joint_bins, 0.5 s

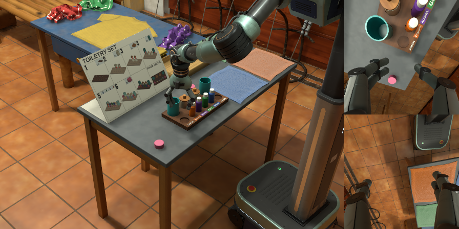R joints -38 79 125 59 -66 -52, 293 -398 205, 0 0 -100, 0 100 0, 126, tips 0 -75 146, 12 74 147, -12 74 147. L joints -33 66 101 61 -62 39, 298 502 133, 0 0 -100, -89 -46 0, 54, tips 0 36 145, 12 -35 146, -12 -35 146. Torso joints 862. Base. Camera -731 1427 1117, 61 -52 -60, -65 -76 1

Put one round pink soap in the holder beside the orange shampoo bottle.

128 128 128 128 128 128 255 128 128 128 128 128 128 128 128 128 102 163 87 186 172 135 110 128 128 128 128 128 128 128 128 128 128 128 128 128
